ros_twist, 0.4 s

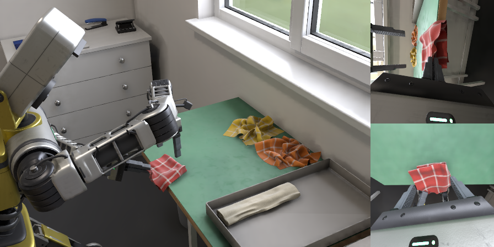R 459 43 85, 1 -6 -100, 25 -97 6, 86. L 384 67 14, 88 -37 -31, -28 12 -95, 3. Base. Camera 20 -1078 875, 35 79 -50, 90 -44 -5

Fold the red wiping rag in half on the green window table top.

right_twist: {linear: {x: -0.016, y: -0.004, z: -0.046}, angular: {x: 0.04, y: 0.02, z: -0.06}}
right_gripper: {position: 0.079}
left_twist: {linear: {x: 0.000, y: 0.000, z: 0.000}, angular: {x: 0.00, y: 0.00, z: 0.00}}
left_gripper: {position: 0.003}
cmd_vel: {linear: {x: 0.000, y: 0.000}, angular: {z: 0.000}}
